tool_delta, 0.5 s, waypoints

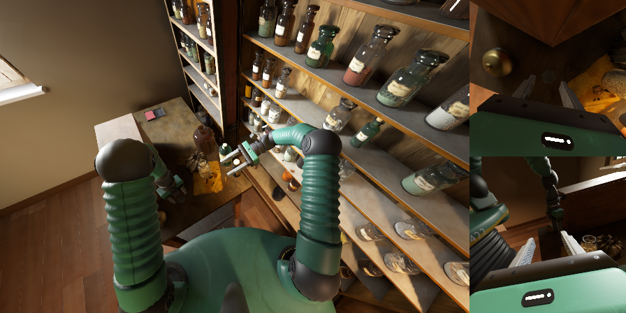R -37 626 362, -85 30 -43, -45 0 89, 64. L -291 794 284, 0 100 0, 69 0 72, 60. Base. Camera 848, 0 83 56, 100 0 0

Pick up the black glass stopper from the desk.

R500500500 L498502500500500500500 B500500500
